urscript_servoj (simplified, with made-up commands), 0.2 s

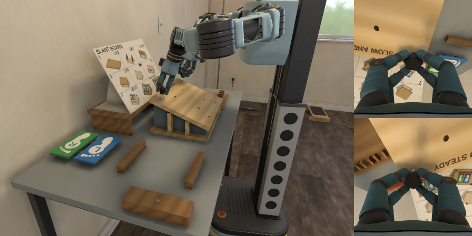R joints 85 45 -97 134 -120 89 -147, 388 -122 204, 34 -6 -94, 51 85 13, 14, tips 19 -15 130, 19 15 130, -19 13 129, -19 -15 130. L joints 81 58 -91 128 -117 76 164, 441 163 204, 34 -6 -94, 1 100 -6, 13, tips 20 14 129, 19 -15 130, -19 -13 130, -19 15 130. Torso joints 736. Base. Camera 248 1072 499, 13 -90 -42, -99 -15 0
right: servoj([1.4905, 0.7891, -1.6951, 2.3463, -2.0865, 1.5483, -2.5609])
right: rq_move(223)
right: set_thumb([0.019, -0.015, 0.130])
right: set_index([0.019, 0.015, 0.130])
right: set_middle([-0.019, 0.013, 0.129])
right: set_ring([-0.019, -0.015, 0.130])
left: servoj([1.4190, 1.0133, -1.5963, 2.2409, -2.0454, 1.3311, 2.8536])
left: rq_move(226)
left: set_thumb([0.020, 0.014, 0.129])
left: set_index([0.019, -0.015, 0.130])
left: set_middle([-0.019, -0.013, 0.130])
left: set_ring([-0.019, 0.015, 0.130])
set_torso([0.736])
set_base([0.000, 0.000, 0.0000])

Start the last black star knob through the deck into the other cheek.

right: servoj([1.4903, 0.7857, -1.6946, 2.3444, -2.0864, 1.5490, -2.5594])
right: rq_move(255)
right: set_thumb([0.017, -0.005, 0.126])
right: set_index([0.021, -0.006, 0.120])
right: set_middle([-0.017, -0.003, 0.122])
right: set_ring([-0.017, 0.007, 0.120])
left: servoj([1.4184, 1.0151, -1.5967, 2.2409, -2.0460, 1.3302, 2.8523])
left: rq_move(255)
left: set_thumb([0.018, 0.003, 0.125])
left: set_index([0.020, 0.006, 0.120])
left: set_middle([-0.018, 0.004, 0.122])
left: set_ring([-0.018, -0.007, 0.120])
set_base([0.000, 0.000, 0.0001])
